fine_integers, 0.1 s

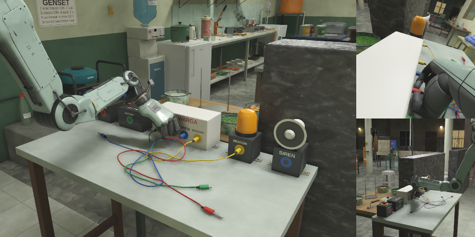R 649 -50 37, 34 -3 -94, -11 -99 -1, 0, tips 19 42 129, 25 67 131, 8 54 75, -14 52 67. Base. Camera -248 -730 524, 76 54 -35, 58 -82 0
64940,-5037,3686,30739,-1731,5501,0,1880,4248,12855,2459,6717,13122,815,5440,7542,-1374,5230,6733,0,0,0

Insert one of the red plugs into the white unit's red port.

65264,-4926,3658,30756,-1685,5472,52,1879,4174,12849,2459,6817,13121,817,5437,7552,-1370,5172,6716,8,0,3
